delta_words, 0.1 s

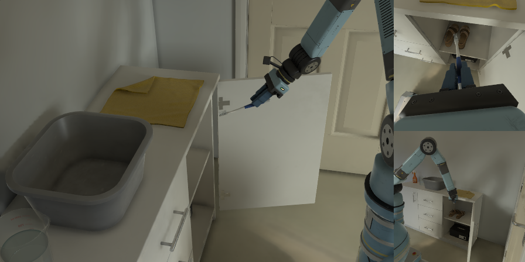R 169 915 1452, -71 70 -3, -12 -7 99, 14. Camera 1292, -3 58 81, 100 4 0

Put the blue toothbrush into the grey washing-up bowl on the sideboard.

R left 8 up 56 near 7 ccw 4 tipright 2 close 14
